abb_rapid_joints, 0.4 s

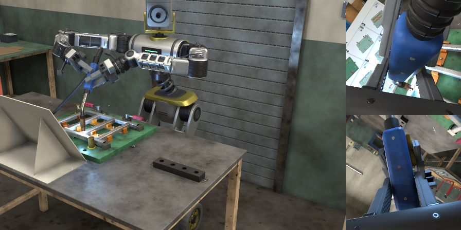R joints 100 50 -97 96 -23 46 63, 483 -54 282, 6 93 -35, -67 -23 -71, 37. L joints 93 32 -89 115 -138 50 10, 512 -39 245, 68 -58 -45, -67 -23 -71, 44. Torso joints 363. Base. Camera 1678 1086 726, -79 -49 -36, -53 85 2
T_ROB_R: MoveAbsJ [100.2,50.2,-96.8,95.7,-23.5,45.5,63.0], vmax, fine, tool0;
T_ROB_R: g_MoveTo 36.9;
T_ROB_L: MoveAbsJ [93.0,32.2,-88.8,114.5,-138.4,49.6,9.5], vmax, fine, tool0;
T_ROB_L: g_MoveTo 43.9;
Set_torso [363.4];
Set_base [0.0,0.0,0.0];

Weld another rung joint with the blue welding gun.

T_ROB_R: MoveAbsJ [100.3,50.1,-96.6,96.2,-23.5,44.6,63.1], vmax, fine, tool0;
T_ROB_R: g_MoveTo 26.7;
T_ROB_L: MoveAbsJ [92.9,32.7,-88.8,114.8,-138.3,49.5,9.3], vmax, fine, tool0;
T_ROB_L: g_MoveTo 61.9;
Set_base [-0.1,0.1,0.0];
